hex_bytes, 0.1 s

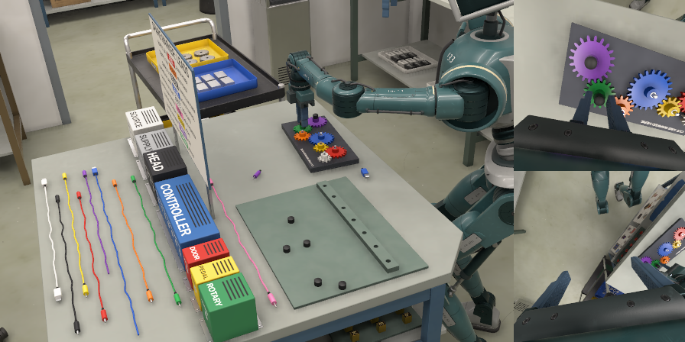R 381 634 1999, 0 100 0, -38 0 -92, 110. L 73 932 1821, 0 100 1, 31 1 -95, 27. Base. Camera 986, -4 52 85, 100 8 0

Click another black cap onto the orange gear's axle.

8008008008008008000008007FF7C6800800800B50800800800
